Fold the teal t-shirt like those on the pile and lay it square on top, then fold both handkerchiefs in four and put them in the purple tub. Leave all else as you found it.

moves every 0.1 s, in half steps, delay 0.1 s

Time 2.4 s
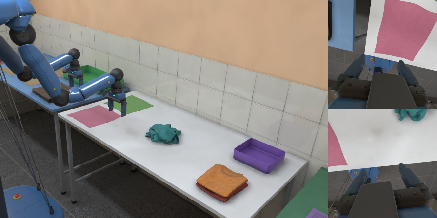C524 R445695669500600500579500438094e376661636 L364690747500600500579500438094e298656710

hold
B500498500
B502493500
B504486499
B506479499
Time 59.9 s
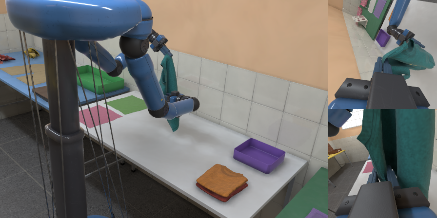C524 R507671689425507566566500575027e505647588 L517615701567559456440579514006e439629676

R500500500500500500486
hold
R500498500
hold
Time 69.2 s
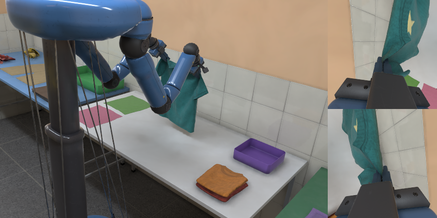C524 R557634676526575561558437552007e507644593 L513625719558570541445571455006e438641658

R512478508495508483500 L501504507501484501500
R511482506495506486500 L501504507501486501500
R510486505496504487500 L501502504501490501500
R508486503498504489500 L500502503501492501500
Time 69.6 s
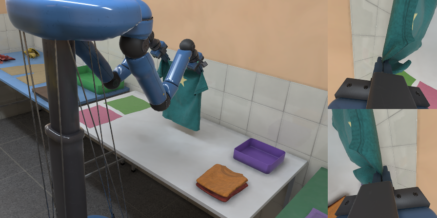C524 R561629678541573555550432553007e506642597 L514626722551571549451571449006e439641657

R506490503498504491500 L500502503501494501500
R503494503 L500500503501496501500
L500500500500496500500
R500498500499500499500 L500500500
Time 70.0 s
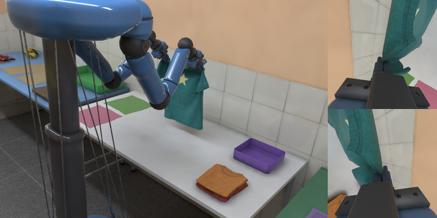C524 R562627679547571553548429553007e506641599 L514627722547571552452571448006e440641656

L500500500500500500500
hold
hold
hold
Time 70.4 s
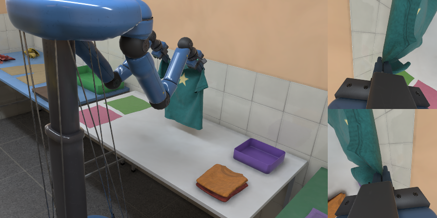C524 R562627679547571552547430553007e506641599 L514627722547571552453571447006e440640656

hold
hold
hold
hold
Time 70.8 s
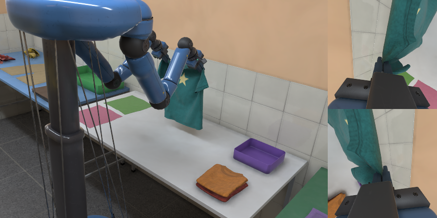C524 R562627679547571552547429553007e506641599 L514627722547571552453571447006e440640656

hold
hold
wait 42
R503498503 L503498503
R510500508 L508498509
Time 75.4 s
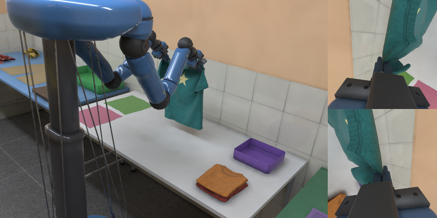C524 R562627679547571552547430553007e506641599 L514627722547571552453571447006e440640656

R515500514 L512500516
R517500519 L517500522
R523500525 L521502527
R527504530 L527502530
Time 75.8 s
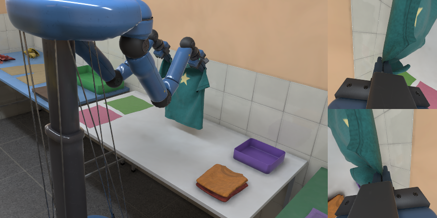C524 R566627683547571552547430553007e507639601 L517627726547571552453570447006e442639658

R532506536503500500500 L531504534
R536510537 L535508539
R538512539 L536512540
R535516539 L535514539
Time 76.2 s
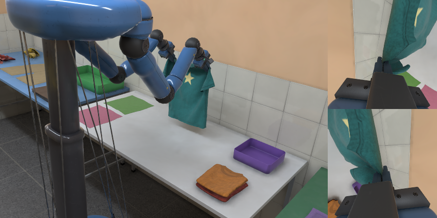C524 R573629691547571553547429552007e511635604 L525629735547571552453570447006e446634662

R532524536 L529524535
R527532530 L525532531
R517540519 L517540519
R507546507 L507546507
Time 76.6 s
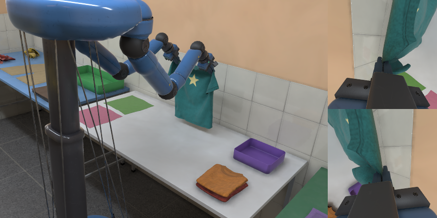C524 R580634698547571553548429552007e514631608 L531634742547571552453570447006e449630666

R493548493 L493550493
R483546481 L481546482
R477544475 L477544475
R475542472 L475542472
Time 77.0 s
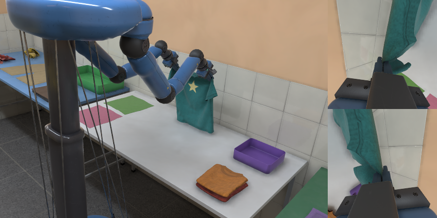C524 R578646697547571553547429552007e512635604 L530646740547571552453570447006e446634663

R473540470 L473540470
R473540470 L473538470
R473538470 L473538470
R472536469 L472536469
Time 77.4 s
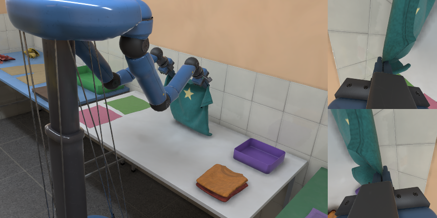C524 R573654691547570553547429552007e506642596 L524654735547571552453571447006e439641657

R471536467 L471534467
R469536466 L469534466
R471534467 L469534466
R471532467 L471534467
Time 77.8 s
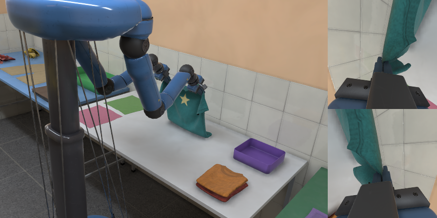C524 R566663683547570553547429552007e500648588 L517663727547571552453571447006e431647650

R471534467 L471536467
R472536469 L471536467501500499500
R472536469501500499500 L472536469
R472536469503500497500 L470536470501500499500
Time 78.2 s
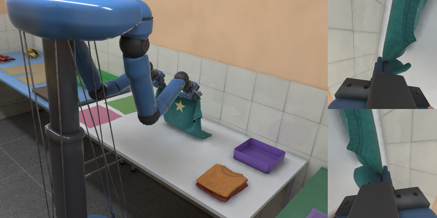C524 R560671676547570553547429552007e495652579 L511671719548570553453571448006e423652643

R472536469 L472536469503500497500
R472534469501500499500 L472536469
R472534469503500497500 L471536467501500499500
R471536467 L472534469501500499500
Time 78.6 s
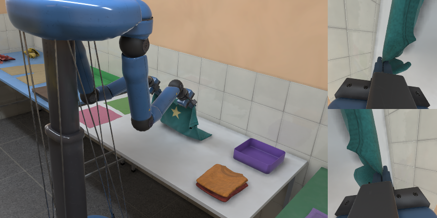C524 R553679669548569554546427551007e488655569 L504679713549569554454573449006e414655636

R471536467501500499500 L472536469504500499500
R472536469503500497500 L472536469
R472536469 L471534467501500499500
R472534469501500499500 L471534467
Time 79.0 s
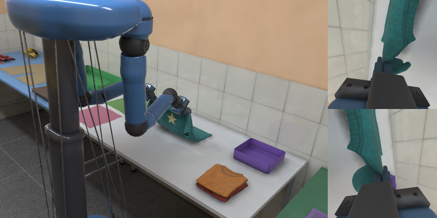C524 R547687662549567556545425549007e483657559 L498687706549567555455574450006e405657629

R472534469503500497500 L471536467503500497500
R472536469 L470536470
R471536467501500499500 L472536469501500499500
R471534467503500497500 L471534467501500499500
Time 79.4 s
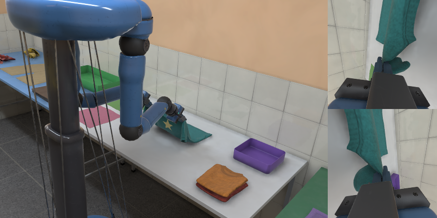C524 R541695655550565557544424548007e478657550 L492695698550566556456576451006e396657623

R471536467 L471534467503500497500
R471536467501500499500 L471534467
R472534469503500497500 L471536467501500499500
R472534469 L470534470503500497500
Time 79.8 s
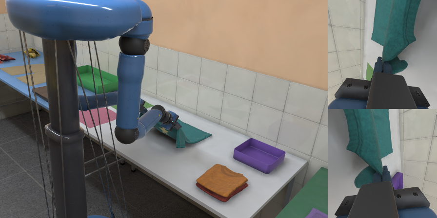C524 R534703648551563558543423547007e475656541 L485703691551564557457577453006e387656618

R471534467503500497500 L471534467503500497500
R471534467 L471534467503500497500
R471534467501500499500 L471534467
R471532467503500497500 L471534467503500497500
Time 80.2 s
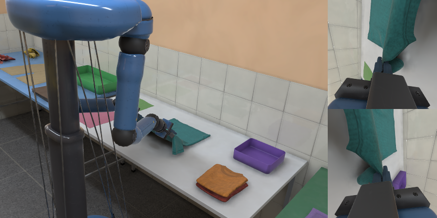C524 R528711641553561559541421545007e473655533 L479710684553561559459579454006e380655615

R471534467503500497500 L471534467
R471534467503500497500 L471532467501502499500
R471532467 L471532467503502497500
R471532467501500499500 L468532467503500497500
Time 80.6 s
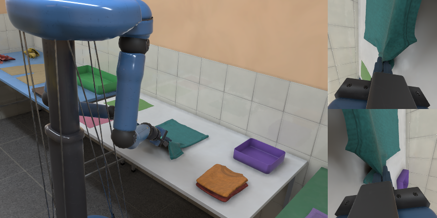C524 R521718633554559560540419544007e474653526 L472718677554560560460580456006e373653614

R471532467503500497500 L469532466
R471534467 L471532467501500499500
R472530469501500499500 L473528470
R475526472 L475526472
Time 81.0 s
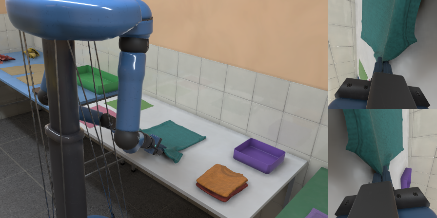C524 R515725627555558561539418543007e478651522 L466724670555558561461582457006e367651615

R479522473 L477524475
R481520479 L481520479
R482516484 L482516484
R487512485 L487512485
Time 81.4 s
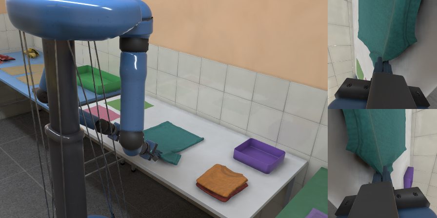C524 R510730621555557561538418542007e482651520 L461730664555558561461582458006e364650619

R491510490 L489510488
R493506493 L493508493
R496502496
R499502499 L499500499
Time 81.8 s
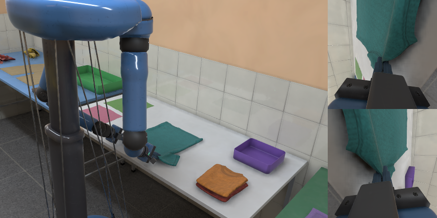C524 R508732618555557561538418542007e485650520 L459732662555558561461582457006e363650622

hold
hold
hold
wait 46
R500498500500500500515 L500500500501500499516
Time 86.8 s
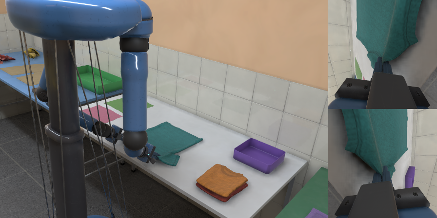C524 R508732618555557561538418542007e486650520 L459732662555558561461582457006e363650622

hold
L500500500500500500500
hold
hold
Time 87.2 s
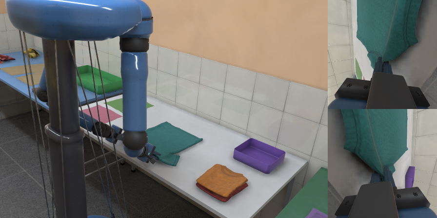C524 R508732618555557561538418542021e486650520 L459732662555557561461582458006e363650622

hold
hold
hold
R500500500
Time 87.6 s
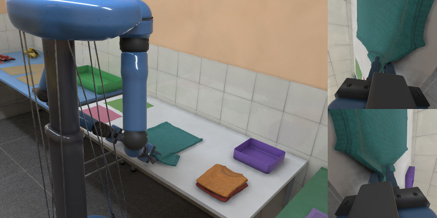C524 R508732618555557561538418542022e486650520 L459732662555557561461582458022e363650622

hold
R497500497499500501500 L496500498499500501500
R492502488493500507500 L490500492494498505500
R487500479487500512503 L481500485488498511500
